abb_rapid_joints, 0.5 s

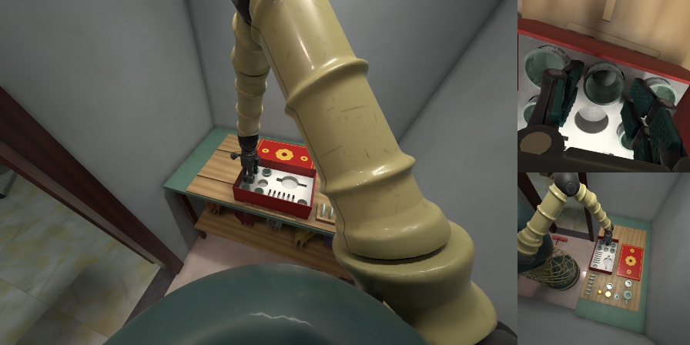R joints 132 -11 2 107 13 -25 -60, 705 -123 96, -1 0 -100, 85 -53 -1, 57. Torso joints 644. Base. Head -14 47. Camera 128 -20 733, 67 -17 -73, -25 -97 0
MoveAbsJ [132.2,-10.9,2.5,107.2,12.5,-25.3,-59.7], vmax, fine, tool0;
g_MoveTo 57.2;
Set_torso [643.9];
Set_base [0.0,0.0,0.0];
Set_head [-14.3,46.6];

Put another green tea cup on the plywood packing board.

MoveAbsJ [130.6,-10.6,2.5,107.0,12.3,-23.7,-59.7], vmax, fine, tool0;
Set_head [-14.1,46.6];
